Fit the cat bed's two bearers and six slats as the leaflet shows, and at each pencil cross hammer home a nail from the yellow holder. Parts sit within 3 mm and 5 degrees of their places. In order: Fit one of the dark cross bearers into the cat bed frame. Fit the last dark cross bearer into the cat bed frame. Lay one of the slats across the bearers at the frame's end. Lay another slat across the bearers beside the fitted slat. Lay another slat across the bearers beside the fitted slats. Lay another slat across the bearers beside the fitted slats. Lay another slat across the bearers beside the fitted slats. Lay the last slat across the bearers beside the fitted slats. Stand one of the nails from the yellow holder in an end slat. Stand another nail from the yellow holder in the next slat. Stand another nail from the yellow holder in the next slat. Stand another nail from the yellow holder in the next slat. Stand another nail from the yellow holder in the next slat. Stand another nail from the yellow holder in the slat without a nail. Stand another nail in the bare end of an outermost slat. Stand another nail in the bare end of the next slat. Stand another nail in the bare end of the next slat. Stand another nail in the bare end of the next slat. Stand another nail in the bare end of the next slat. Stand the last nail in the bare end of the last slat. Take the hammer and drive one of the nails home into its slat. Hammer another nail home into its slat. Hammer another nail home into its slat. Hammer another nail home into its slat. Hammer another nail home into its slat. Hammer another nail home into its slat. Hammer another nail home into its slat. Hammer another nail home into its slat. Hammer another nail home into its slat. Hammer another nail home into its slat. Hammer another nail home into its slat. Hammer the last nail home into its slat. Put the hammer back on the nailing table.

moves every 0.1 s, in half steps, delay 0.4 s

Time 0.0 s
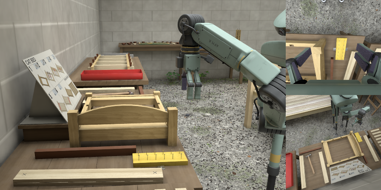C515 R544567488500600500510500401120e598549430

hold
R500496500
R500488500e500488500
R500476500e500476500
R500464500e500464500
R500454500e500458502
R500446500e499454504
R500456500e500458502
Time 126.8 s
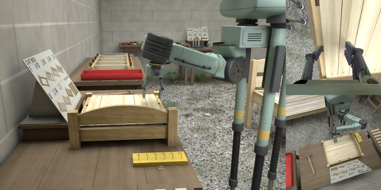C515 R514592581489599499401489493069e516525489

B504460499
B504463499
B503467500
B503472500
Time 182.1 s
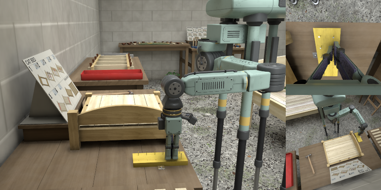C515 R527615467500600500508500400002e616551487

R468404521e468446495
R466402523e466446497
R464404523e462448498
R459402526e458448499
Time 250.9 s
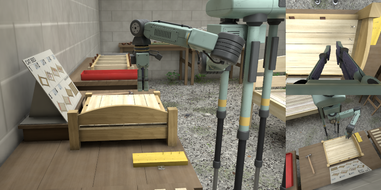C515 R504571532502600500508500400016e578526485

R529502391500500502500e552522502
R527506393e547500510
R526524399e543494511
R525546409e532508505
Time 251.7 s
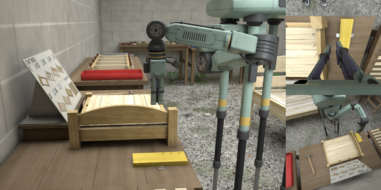C515 R516572488500600500508500400016e605527487

R502576488e503536496
R501550492
R501524496
R500508500
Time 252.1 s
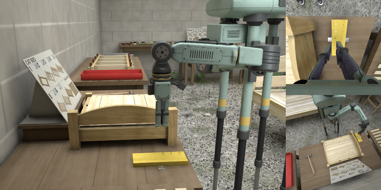C515 R519591477501600500508500400016e609536486

hold
hold
R500510500
R500522500
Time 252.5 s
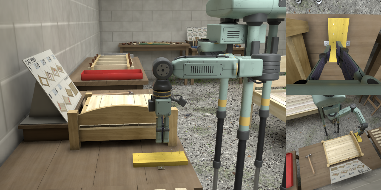C515 R519602475501600500508500400016e609542485

R500536502
R500544502
R500540502
R500534502
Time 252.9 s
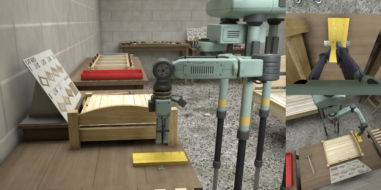C515 R519603476500600500508500400016e609542485

R500526500e500508500
R500520500e500502500
R500512500
hold
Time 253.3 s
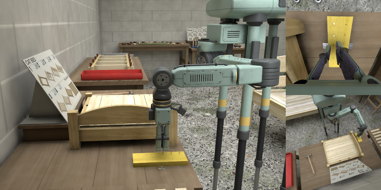C515 R519611476500600500508500400016e609547485

hold
R500498500500500500484
hold
R500500500
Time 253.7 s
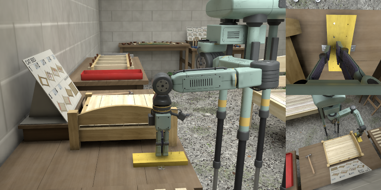C515 R519615476500600500508500400016e609548485

hold
hold
hold
hold
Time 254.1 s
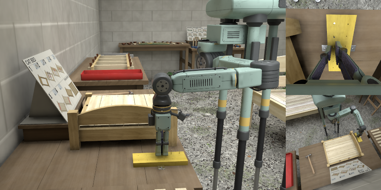C515 R519615476500600500508500400008e609548485

hold
R500488500
R500472500
R500454502
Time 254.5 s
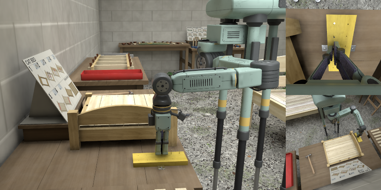C515 R519615476500600500508500400002e609548485

R499442504
R497422508e502462502
R496406512e495450503
R496392514e493444505
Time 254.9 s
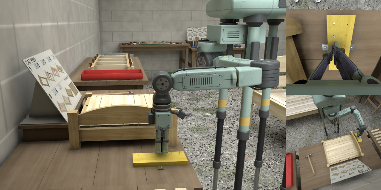C515 R519613476500600500508500400002e609547485

R494390515e491444507
R491392521e487444508
R487398532e481448507
R477420557e471452505
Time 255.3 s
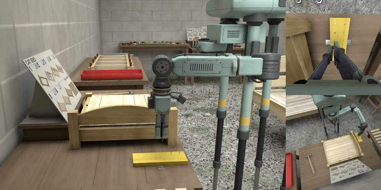C515 R519597477500600499508499400002e609539485

R469446582500500498500e461456504
R464476598499500496500e453462503
R461490605e443470501
R459500607498500498500e437476500
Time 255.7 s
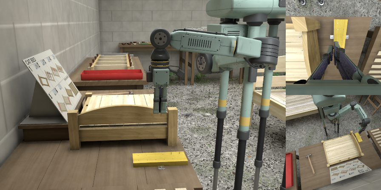C515 R517575482500600499508499400002e606528487

R459504607498500498500e435476502
R461506603e428474507
R461506607500500498500e420482507
R459508607e409510500
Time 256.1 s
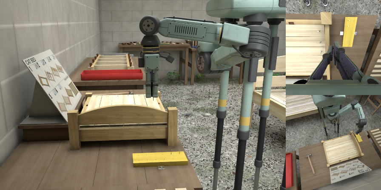C515 R510568501502600498508498400002e597520488

R459512607e404516503
R459514605e407502513
R461514603e404508519
R461516605e397520522
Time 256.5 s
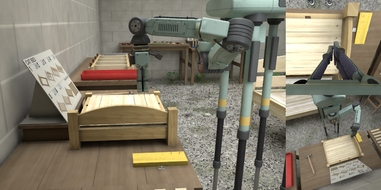C515 R502569522504600496508496400002e582515489

R461516603
R461516603
R461516607
R459516607
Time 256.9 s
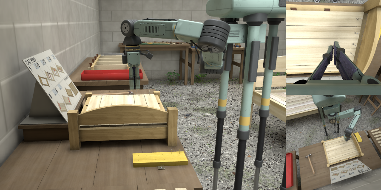C515 R493571544504600496508496400002e561516491

R459516605e403524560
R461516603
R461518605
R461516605
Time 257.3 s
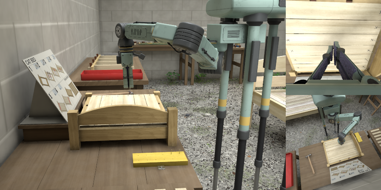C515 R485575566504600497508496400002e541518499

R461516605
R462514601e440504586
R463514591e451502579
R473510571e466500561
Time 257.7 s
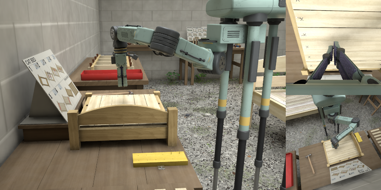C515 R477578587505600497508496400002e522521513

R481506546
R491502521
hold
R500500500
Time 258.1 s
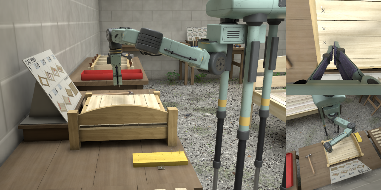C515 R469581608505600497508496400002e508522530

hold
R500504500
R500516500
R500532500
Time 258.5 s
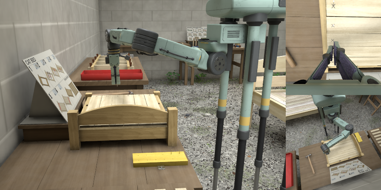C515 R466582614504600497508497400002e505523536

R502544502
R502550502
R502544502
R500532500
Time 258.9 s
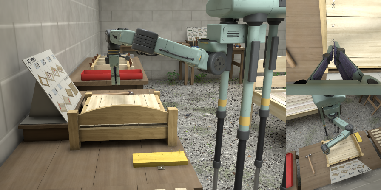C515 R466583614504600497508497400002e505524536

R500524500e498506502
R500518500
R500514498
R499516496
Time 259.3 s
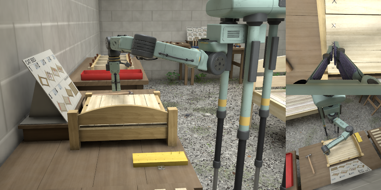C515 R466592615504600497508497400002e504529535

R499518496
R499520494
hold
hold
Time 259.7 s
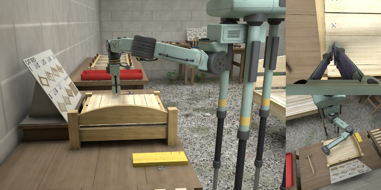C515 R467595614504600497508497400002e504529535

hold
R499522494
hold
R499526492
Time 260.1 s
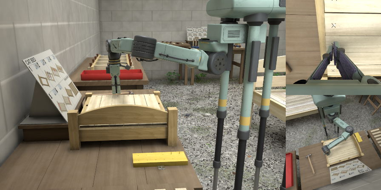C515 R467595614504600498508498400002e504530535

R499528492
hold
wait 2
R499530492
R499532492
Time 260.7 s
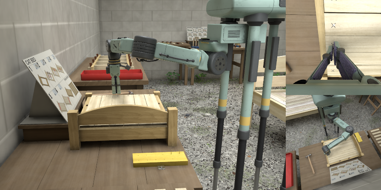C515 R467595614504600498508498400002e504530534

R499532492
R499532492
R499534492
hold
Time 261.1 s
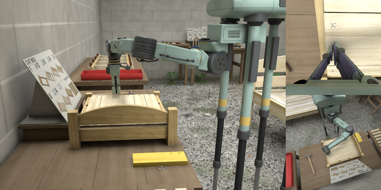C515 R467596614504600498508498400002e504530534

R499536492
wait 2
R499530492
R499524494498500500500
R499520496
R499514496500500500500
R498510498
R498506498500500500510
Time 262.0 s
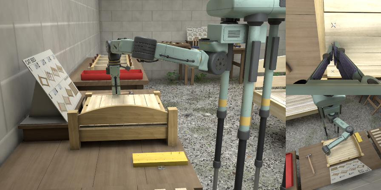C515 R467596614504600499508498400002e504531534

R498504498
hold
R500504500
R502498500
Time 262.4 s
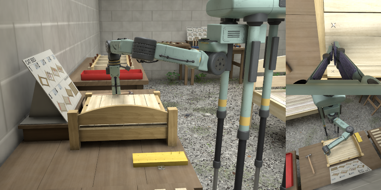C515 R467596614504600499508499400002e504531533

R500484500
R500470498e506478499
R504460490
R510456477
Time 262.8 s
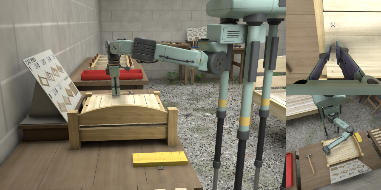C515 R466597614504600499508499400016e504531533

R520456453
R530458428
R538458411e557478424
R541458405e567474422
